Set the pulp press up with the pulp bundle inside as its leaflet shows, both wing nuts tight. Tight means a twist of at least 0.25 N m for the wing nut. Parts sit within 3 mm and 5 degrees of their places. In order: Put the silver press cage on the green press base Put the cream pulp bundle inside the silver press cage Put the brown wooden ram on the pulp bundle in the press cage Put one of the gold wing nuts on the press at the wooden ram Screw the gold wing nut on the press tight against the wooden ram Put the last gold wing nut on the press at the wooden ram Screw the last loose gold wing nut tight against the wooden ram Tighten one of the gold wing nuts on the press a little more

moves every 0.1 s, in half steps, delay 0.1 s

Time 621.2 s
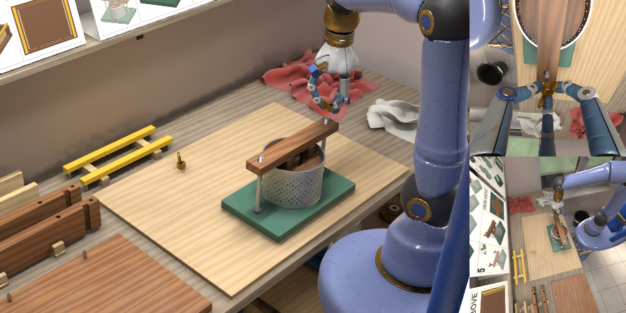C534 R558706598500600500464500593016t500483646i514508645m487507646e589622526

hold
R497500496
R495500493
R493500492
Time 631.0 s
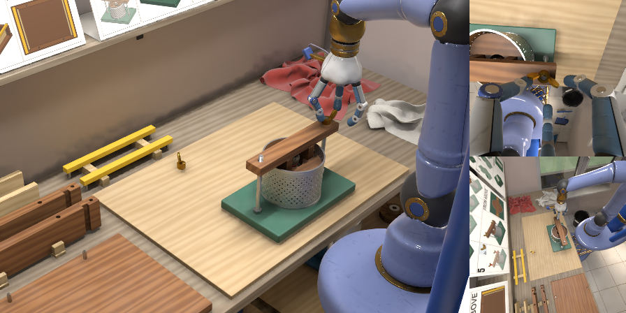C534 R560708593500600500594500533059t500464646i532519647m467519646e593622522

hold
R500498500
hold
Rt500502500i499499500m501500500
R499486502500496500500t500506500i495497500m504498501
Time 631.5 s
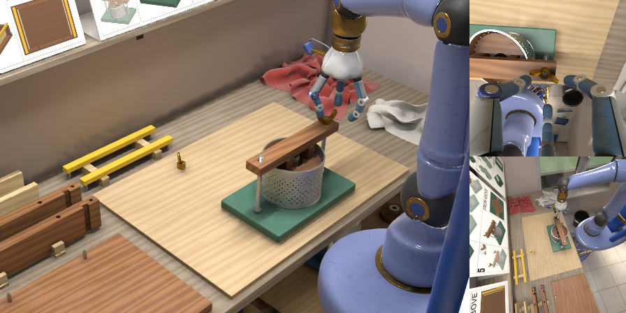C534 R560705593500600500594500533060t500462647i532519647m467519646e594621521

R495468502500492500500
R471468504500482500500t500506500i495497500m504497500
R437480509500466500500t500502499i499499499m502499499
R415500513500454500500t500505498i494497498m507496498
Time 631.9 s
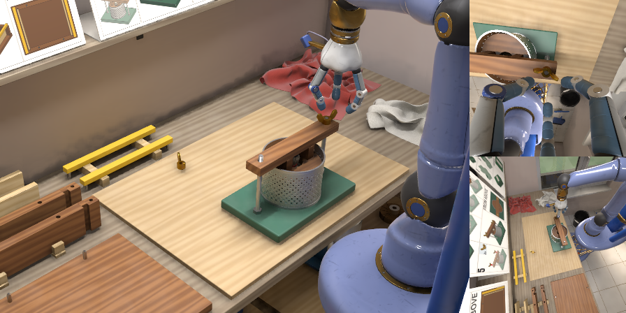C534 R558700593500600500592500540049t500468647i528516647m471517647e594621522

R409520512500448500500t500501500i499500500m503498500
R406530513500444500500t500503499i496498499m503498499
R403532514501438503500t500498501i502501501m499501501
R406534513501436503500t500499501i501501501m499501501
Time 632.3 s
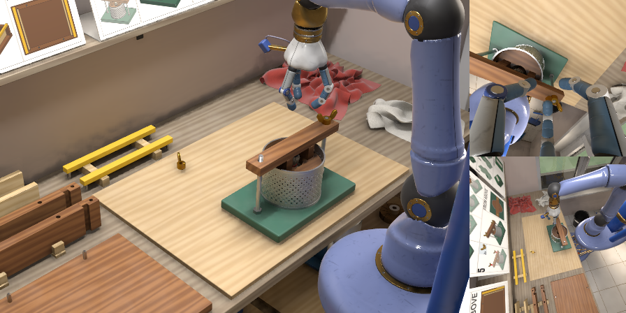C534 R538703596501600500570500571042t500471646i525514646m475514646e582624530

R406534513501434503500
R404534512499430502500
R406532513500430500500
R406532513502430501500
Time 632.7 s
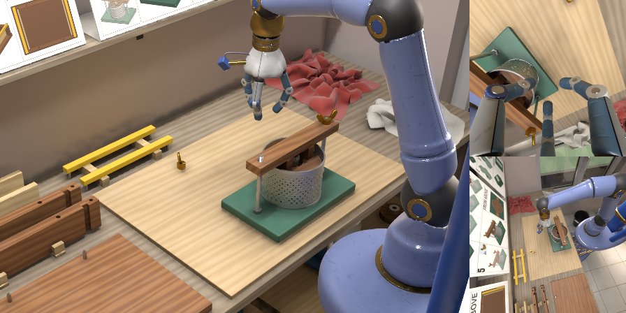C534 R517710599500600499526501596044t500470647i526515647m474515647e568629539

R406534513501430503500
R405534515501432503500
R405534515501434503500
R409540512499438502500
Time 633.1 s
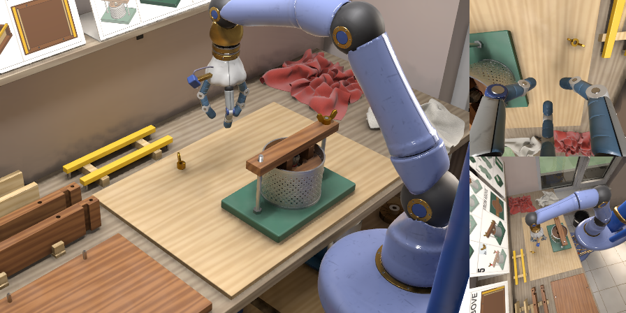C534 R496718602501600500474501597044t500470647i526515647m474515647e555639548

R413548512499442502500
R428562511501448503500
R447576507501452503500
R469572504501464503500
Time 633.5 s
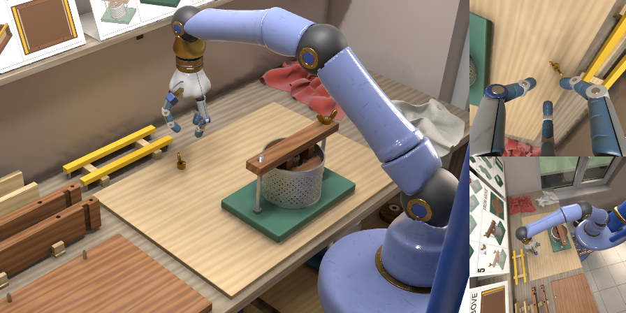C534 R478728604501600499436501577044t500470647i526515647m474515647e542654556

R487554504502480501500
R497530501502492501500
hold
hold
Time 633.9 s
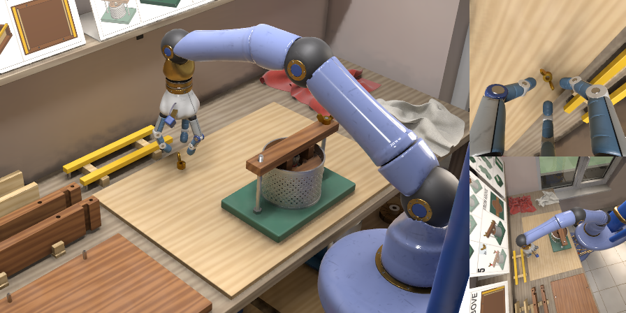C534 R474740605501600499423501564044t500470647i526515647m474515647e538661558

hold
hold
R503518499
R505536498
